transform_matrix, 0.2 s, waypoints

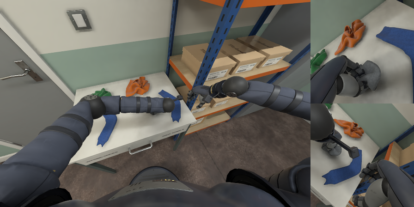R 458 -250 964, 0 0 -100, 91 42 0, 44, tips 15 17 124, 21 76 125, 4 76 125, -13 77 122, -27 79 109. L 520 -52 827, 3 2 -100, -89 -45 -4, 2, tips 16 -42 124, 22 -60 125, 4 -59 125, -12 -53 122, -28 -55 110. Base. Head -5 52. Camera 124 -7 1408, 61 -5 -79, -9 -100 0
right matrix: -0.418 0.908 0.002 0.458 0.908 0.418 0.001 -0.250 0.000 0.002 -1.000 0.964; gripper: 0.044; thumb: 0.015 0.017 0.124; index: 0.021 0.076 0.125; middle: 0.004 0.076 0.125; ring: -0.013 0.077 0.122; little: -0.027 0.079 0.109
left matrix: 0.451 -0.892 0.034 0.520 -0.893 -0.450 0.018 -0.052 -0.001 -0.038 -0.999 0.827; gripper: 0.002; thumb: 0.016 -0.042 0.124; index: 0.022 -0.060 0.125; middle: 0.004 -0.059 0.125; ring: -0.012 -0.053 0.122; little: -0.028 -0.055 0.110
base: 0.000 0.000 0.000
head: -0.088 0.907

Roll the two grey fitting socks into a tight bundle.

right matrix: -0.418 0.908 0.001 0.459 0.908 0.418 0.001 -0.250 0.001 0.001 -1.000 0.963; middle: 0.004 0.077 0.125; little: -0.027 0.078 0.110
left matrix: 0.454 -0.891 0.018 0.521 -0.891 -0.454 0.010 -0.051 -0.001 -0.020 -1.000 0.826; gripper: 0.000; thumb: 0.019 -0.075 0.105; index: 0.020 -0.041 0.117; middle: 0.005 -0.048 0.120; ring: -0.012 -0.054 0.121
head: -0.086 0.907
